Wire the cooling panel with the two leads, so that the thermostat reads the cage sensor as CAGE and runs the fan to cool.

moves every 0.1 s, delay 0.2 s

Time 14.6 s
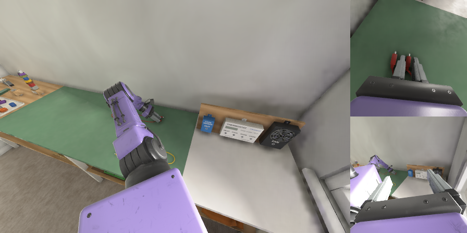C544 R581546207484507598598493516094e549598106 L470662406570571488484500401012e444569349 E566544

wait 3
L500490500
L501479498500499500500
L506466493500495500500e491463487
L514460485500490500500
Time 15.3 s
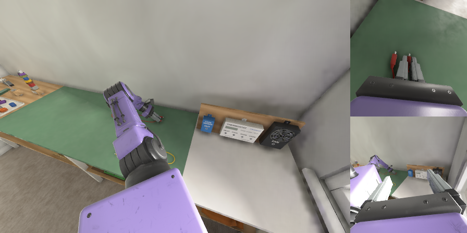C544 R581546207484507598598493516094e549598106 L470660406570571488484500401011e443568348 E566544

L524466475500484500500
L533478468500480500500
L540489463500477500500
L543495462499475500500
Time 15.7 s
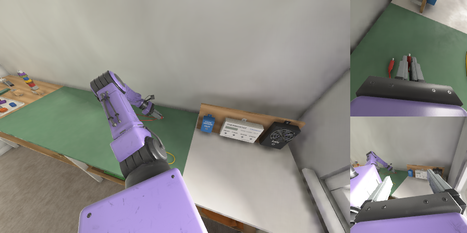C544 R581546207484507598598493516094e549598107 L476650400571571498497500400011e439552341 E566544

L548497461499474500500
L551497461499474500500
L555498460500474500500
L557498461500475500500
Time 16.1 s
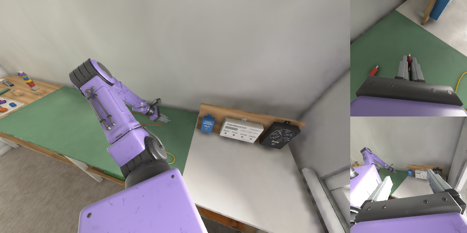C544 R581546207484507598598493516094e549598106 L490648389569571517524500403011e435542332 E566544

L557499461499477500500
L555499463499479501500e453563479
L556499464499480501500e462578489
L559498466499479501500e479583505
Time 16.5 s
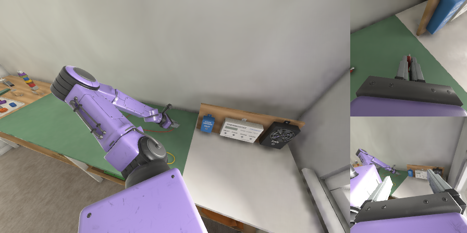C544 R581546207484507598598493516094e549598107 L507648378562571534548500412011e423551325 E566544

L563496467500479500500
L565495469500478500500
L565495470501479500500
L564495470501479500500
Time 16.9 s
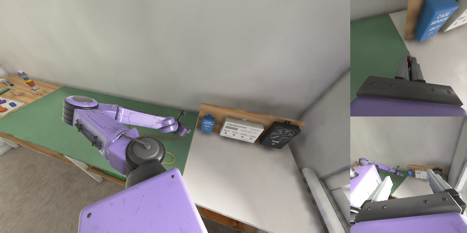C544 R581545207484507598598493516094e549598107 L525648367553572545565500424011e421574329 E566544

L564496470501480500500
L565496470501480500500
L565498471500481500500
L566498471500482500500
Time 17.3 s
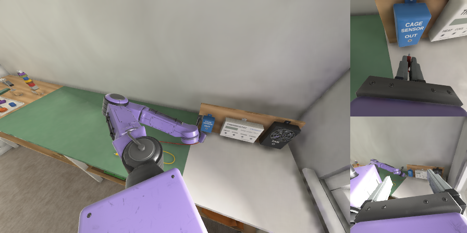C544 R581545207484507598598493516094e549598106 L547647357541571557581500441011e445581350 E566544

L566498471500483500500
L566498471500483500500
L564498475500484500500
L562499482500486500500e584502485
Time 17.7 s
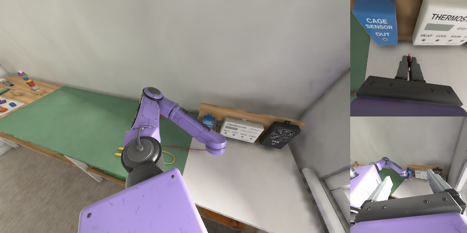C544 R581545207484507598598493516094e549598106 L565646350531571563590500456011e481580358 E566544

L551502493500489500500
L538503504
L522504509
L511502509500499499500
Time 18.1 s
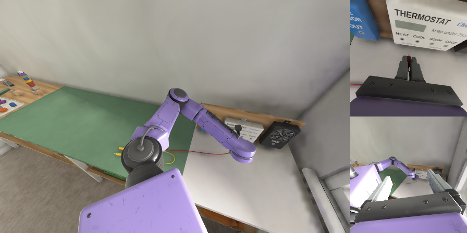C544 R581545207484507598598493516094e549598107 L581647347522571567595501468011e503580354 E566544

hold
hold
L500500500
hold
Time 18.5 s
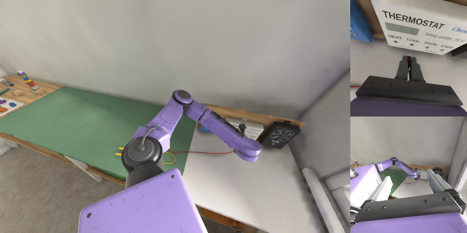C544 R581545207484507598598493516094e549598106 L585647349522571567595500469011e505581354 E566544

hold
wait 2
L502500505
L505500511
L507500516500499500500
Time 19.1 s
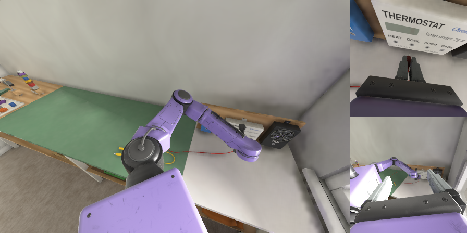C544 R581545207484507598598493516094e549598106 L584647349522571567595500469011e505581354 E566544

L508500518
L506499515
L504499511
L503499507
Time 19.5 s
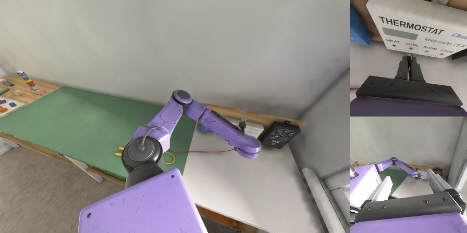C544 R581545207484507598598493516094e549598106 L586647353521571567595500470011e505581354 E566544

L502500506
L502500506
L502500506
hold
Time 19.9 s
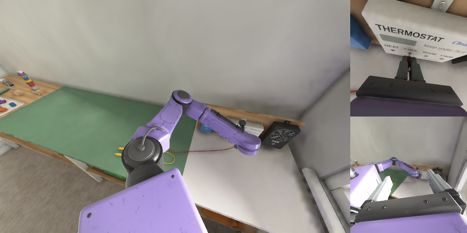C544 R581545207484507598598493516094e549598107 L588647355521571567595500470011e504581354 E566544

hold
hold
L502500506
L503500510
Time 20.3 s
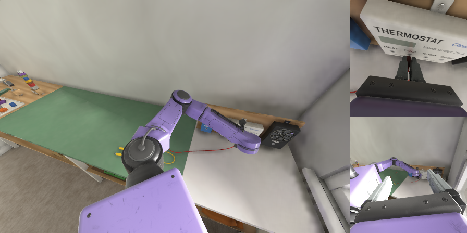C544 R581545207484507598598493516094e549598107 L588647356521571567595500470011e504582354 E566544

L504500513502500499500
L504501514
L504501514
hold
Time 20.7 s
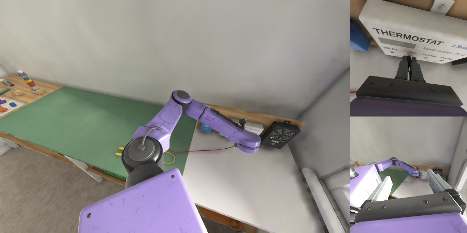C544 R581545207484507598598493516094e549598107 L588647358521572567595500470011e504582355 E566544

L504501513
L504501512
L502500507
L500500502501499499500
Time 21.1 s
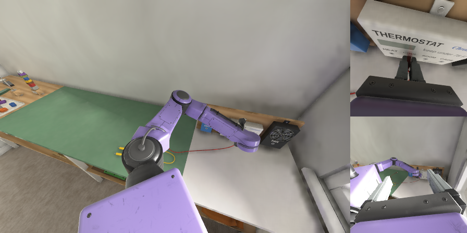C544 R581545207484507598598493516094e549598107 L589647359521571567595500469011e504582355 E566544

L500500499
L499500498500499500500
hold
hold
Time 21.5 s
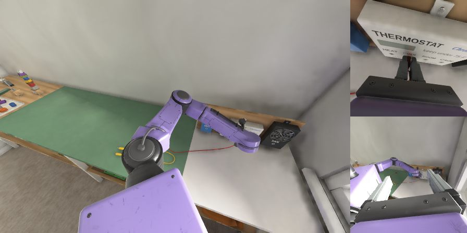C544 R581545207484507598598493516094e549598106 L588647358521571567595500470011e504581354 E566544

L498500498
hold
hold
L499500498500500500517
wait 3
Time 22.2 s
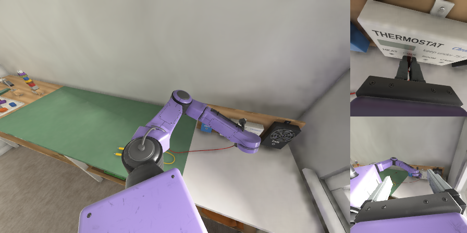C544 R581545207484507598598493516094e549598106 L588647357521571567595500470028e504581354 E566544

L500500500
hold
hold
L496492493500500500503
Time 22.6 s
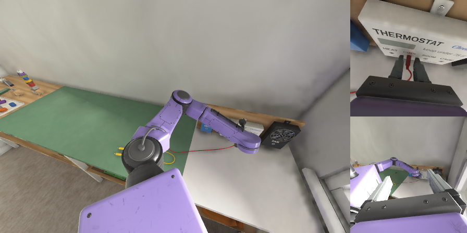C544 R581545207484507598598493516094e549598106 L588647357521571567595500470028e504581354 E566544

L492485486500500500505
L479478481500502500500
L465476482500503501500
L449481493499506501500
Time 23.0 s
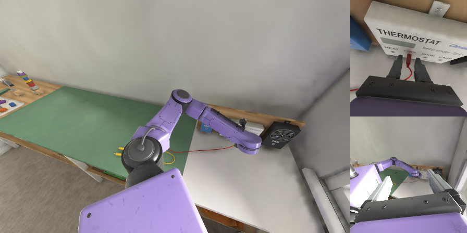C544 R581545207484507598598493516094e549598106 L585643353522571567595500469033e503580354 E566544

L438489505499507501500
L432497517499509500500
L430502523499509500500
L431503526499509500500
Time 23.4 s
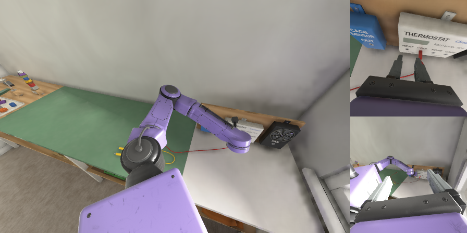C544 R581545207484507598598493517094e549598107 L570639354526571565593500463033e486577358 E566544

L431503527499509501500
L432503528500510501500
L433503530500510501500e398505455
L433503532500510500500e405502443
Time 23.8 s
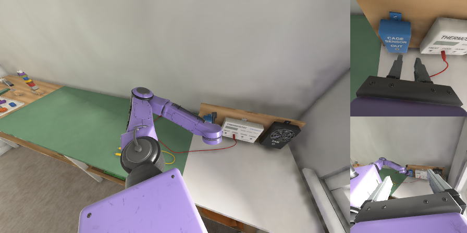C544 R581545207484507598598493517094e549598106 L549640362532572561589500454033e454580354 E566544

L434503533500510500500e414499435
L434503535500510500500e426495431
L435503536500510500500
L436503539499510500500
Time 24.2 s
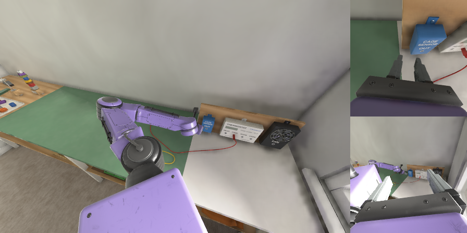C544 R581546207484507598598493517094e549598106 L529642371538573557583500444033e427581336 E566544

L437504540499511501500
L438503542499511501500
L440503543500511500500
L441502545500511500500
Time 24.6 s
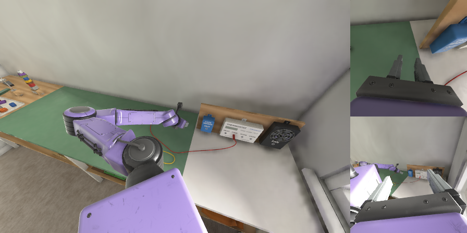C544 R581546207484507598598493516094e549598107 L510643383544574551576500435033e415576320 E566544

L442501547500511500500e500474494
L443501550501511500500
L445501552501511500500
L447502552501511500500
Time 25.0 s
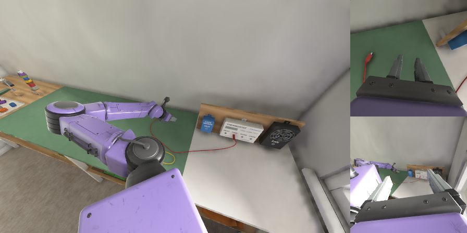C544 R581546207484507598598493516094e549598107 L489644399549575545567500426033e413567316 E566544

L450504551500512499500
L457511548500511500500
L465519543500510500500
L477525531500507500500
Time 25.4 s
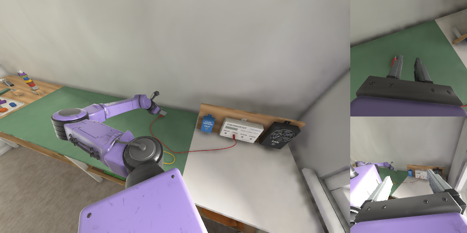C544 R581546207484507598598493516094e549598106 L475646414555574539558500418033e414579318 E566544

L487527520
L495520509
hold
L499504501501500501500
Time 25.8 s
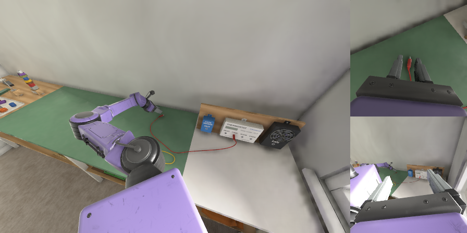C544 R581546207484507598598493516094e549598106 L470653421557574536554499416033e418586324 E566544

L500501500
hold
hold
L500500500
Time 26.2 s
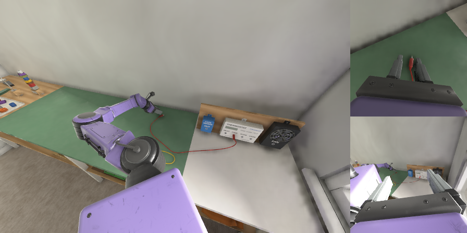C544 R581546207484507598598493516094e549598106 L470654421556574536554500416033e418587324 E566544

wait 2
L503505497499501500492e501498502
L506511494499501500487
L508517493
L507519494500501500500
L505518496
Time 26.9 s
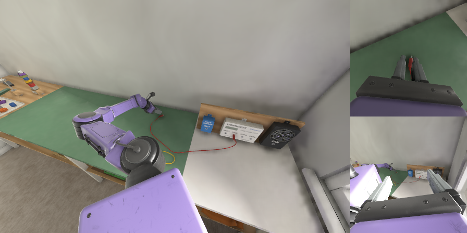C544 R581546207484507598598493516094e549598106 L471656420556575535553500415020e418586325 E566544

L503516498
L501511499
hold
hold
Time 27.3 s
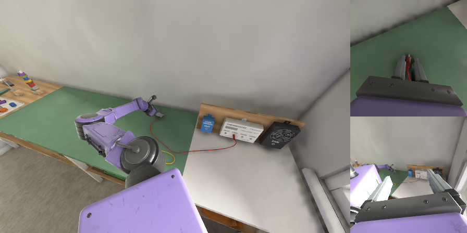C544 R581546207484507598598493516094e549598106 L473661419557574535553500415020e419589325 E566544

hold
L499500500500500500480
hold
hold
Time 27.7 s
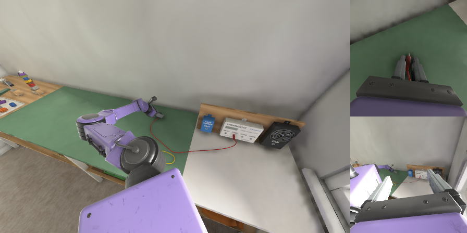C544 R581546207484507598598493516094e549598106 L473662419557574535553500415020e419589325 E566544

L500500500
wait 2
L501489499
L503478497
L511466488500499500500
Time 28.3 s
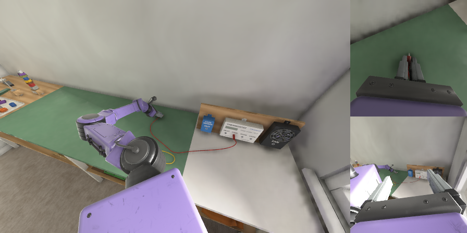C544 R581546207484507598598493516094e549598106 L473662419557574535553500415012e419589325 E566544

L521462476500498500500e487470484
L534469463500496500500
L543479453500495500500
L550490448500494499500
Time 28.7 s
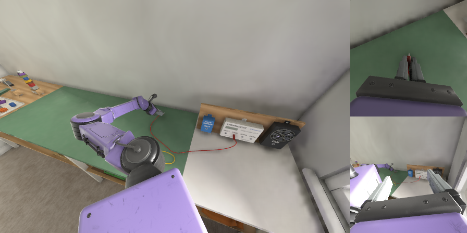C544 R581545207484507598598493516094e549598106 L476653415556575536554500416012e416581321 E566544

L552495446500494499500
L553498447500494499500
L553499447499494499500
L555499447498494499500
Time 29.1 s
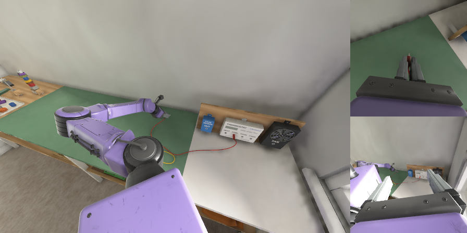C544 R581545207484507598598493516094e549598106 L490649400553575540559501419012e415569319 E566544

L557499447499494498500
L557498449500493499500
L558497452501492499500
L559496453501492499500
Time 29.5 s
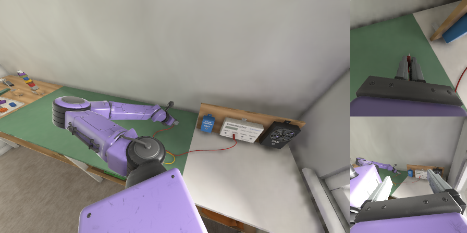C544 R581545207484507598598493516094e549598106 L506649384551575542564499423012e415571321 E566544

L560496454501492499500
L561496455500492500500e541519552
L562496456500492500500e556511561
L563496457500492500500e573503566
